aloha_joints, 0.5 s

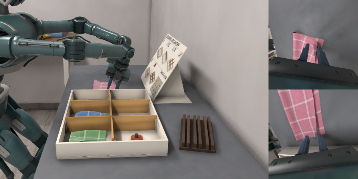R joints 89 12 -100 60 -66 87 -42, 507 -39 838, -32 16 -94, 95 -3 -32, 26. L joints 92 28 -107 64 -65 91 -57, 510 182 836, -35 -10 -93, 94 -2 -35, 26. Torso joints 315. Base. Camera 467 -1467 1321, 10 94 -32, 100 -10 2
[1.611, 0.484, -1.864, 1.126, -1.127, 1.580, -0.989, 0.24, 1.553, 0.213, -1.751, 1.041, -1.146, 1.513, -0.731, 0.24, 0.315, 0.000, 0.000, 0.000]

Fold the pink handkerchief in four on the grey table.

[1.667, 0.515, -1.830, 1.212, -1.198, 1.620, -1.261, 0.48, 1.684, 0.337, -1.749, 1.299, -1.248, 1.514, -0.806, 0.48, 0.315, 0.000, 0.000, 0.000]
